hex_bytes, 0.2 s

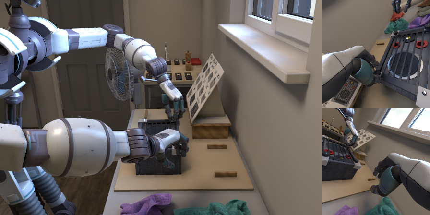R 35 553 925, 32 88 34, 60 -47 65, 36, tips 21 29 153, 34 86 155, 9 86 154. L 42 578 1357, 3 100 -2, -72 4 70, 14, tips 22 -39 153, 34 -74 154, 9 -73 154. Base. Camera 1588, -1 37 93, 100 3 0

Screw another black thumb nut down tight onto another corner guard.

800800800800800800B1B8008008008008008008008008007FE7FD8097FB8129ACFFD800800800800800800800800800800800800
